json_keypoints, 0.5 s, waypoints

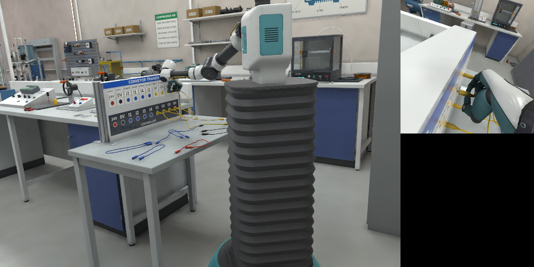R 395 -763 985, 29 -26 -92, -67 -74 0, 0, tips 16 36 106, 19 56 108, 7 45 63, -10 43 55, -22 42 50. Base. Camera 373 1421 1256, -7 -97 -25, -99 8 -6
{"arm": {"points": [360.0, -731.5, 1095.0, 401.3, -755.8, 984.5, 387.8, -770.6, 984.5], "thumb": [15.7, 35.6, 105.8], "index": [18.6, 56.0, 107.7], "middle": [6.8, 45.1, 62.7], "ring": [-10.5, 43.0, 55.5], "little": [-21.9, 41.7, 50.5]}, "base": [0.0, 0.0, 0.000]}

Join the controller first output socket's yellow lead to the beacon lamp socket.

{"arm": {"points": [365.4, -735.4, 1095.3, 406.9, -759.5, 984.8, 393.3, -774.5, 984.8], "thumb": [21.7, 62.7, 86.8], "index": [24.6, 32.0, 88.7], "middle": [6.8, 44.3, 63.2], "ring": [-10.5, 43.0, 56.5], "little": [-21.9, 41.7, 51.5]}, "base": [0.1, -0.1, 0.000]}
